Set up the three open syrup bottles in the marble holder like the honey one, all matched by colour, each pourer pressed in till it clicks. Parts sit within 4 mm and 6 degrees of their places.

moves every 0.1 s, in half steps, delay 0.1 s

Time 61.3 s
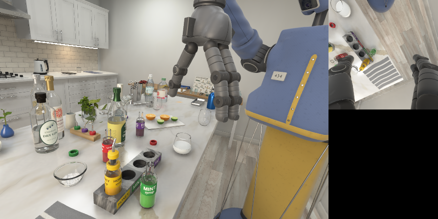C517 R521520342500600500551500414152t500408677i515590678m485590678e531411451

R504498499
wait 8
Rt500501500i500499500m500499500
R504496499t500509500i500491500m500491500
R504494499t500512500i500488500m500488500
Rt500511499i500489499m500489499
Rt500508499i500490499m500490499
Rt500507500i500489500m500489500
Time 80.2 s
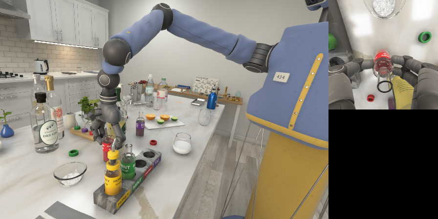C517 R453585400498600502418498557037t500467659i515526660m485527660e496447488

R540436487t500518492i500484493m500484493
R563440478
R578448473502500500500
R585454469
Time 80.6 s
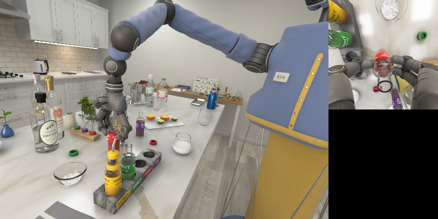C517 R463573397498600502418497557037t500467659i515526660m485527660e499440489

R587456469502500500500
R584462472
R576468473500500500500
R561488479e502494481
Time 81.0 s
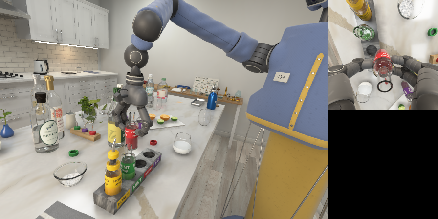C517 R481565390497600502418496557037t500467659i515526660m485527660e501434487

R544508486e498504480
R525520493
R509522496
R504514499
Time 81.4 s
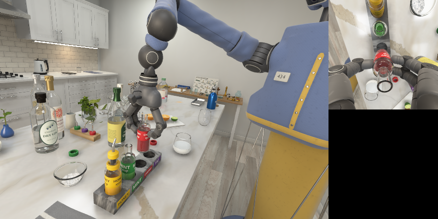C517 R489568388497600502418496557037t500467659i515526660m485527660e500435484

R504504499
hold
Rt500517493
hold
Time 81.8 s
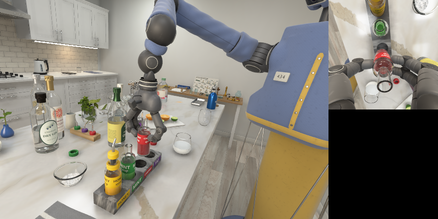C517 R489569388497600502418497557037t500467659i515526660m485527660e500436484

hold
R496510493
R491522488
R491528488
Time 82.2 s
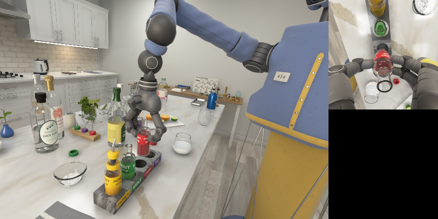C517 R488571387497600502418497557037t500467659i515526660m485527660e499438482

R496526491
R499522494
R502518498
R504518499
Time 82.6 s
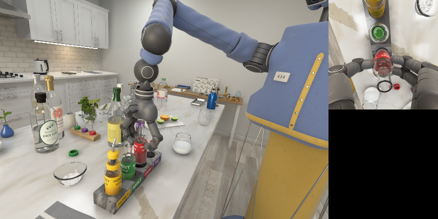C517 R486578385498600502418497557037t500467659i515526660m485527660e498442480

R504520499500500502500
R502524500
R503526497
R504524499
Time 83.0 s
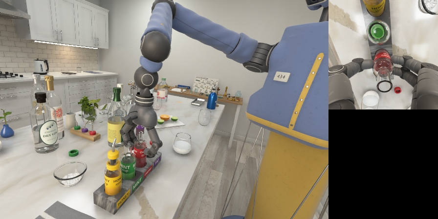C517 R486583385497600503418496557037t500467659i515526660m485527660e497445479

R502516500
R502506500
hold
R502506500
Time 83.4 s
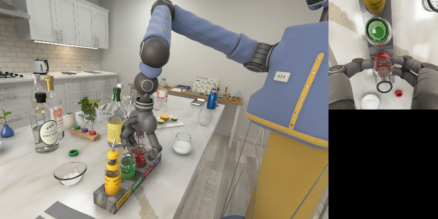C517 R486586385497600502418496557037t500467658i515526660m485527659e496447478

hold
Rt500513496i500487494m500487495
R502502502t500504499i500495499m500495499
R502498502t500499500i500501500m500501500
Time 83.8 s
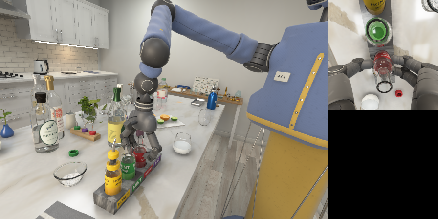C517 R486586385497600502418496557037t500467658i515526659m485527659e496447478

Rt500498500i500502500m500502500
R504496499t500497500i500504500m500504500
R504478499t500497501i500505500m500504500e504488499
R504458501t500494506i500509504m500508504e509474502
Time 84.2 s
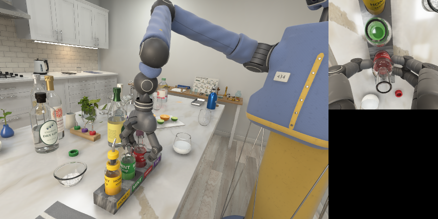C517 R486586385497600503418496557042t500464659i515528660m485529659e496447478

R505438503t500498503
R508432510500502500500
R519436531500512500500t500502499
R528448555500522498500t500501500
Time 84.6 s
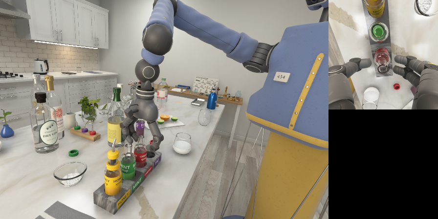C517 R487575386497600502418496557054t500460662i515536663m485537663e499439482

R535460576500530498500
R536470590502536498500
R523474595502540498500e510498594
R506472595500542500500e515498597
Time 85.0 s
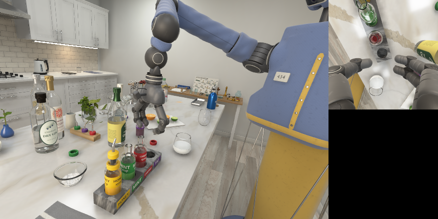C517 R494565405498600502435497576053t500461662i515537663m485537663e501435505

R492472598502542500500e518502601
R482472598502540498500e521506598
R474472596502540498500e523508595
R469474593500538500500e526512591
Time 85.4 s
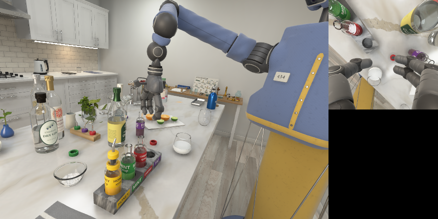C517 R492560424499600502459497591053t500461662i515537663m485537663e505435523

R466476591502530500500e527514586
R464480592502520500500e528516582
R464492592e527520576
R465506585e523526567
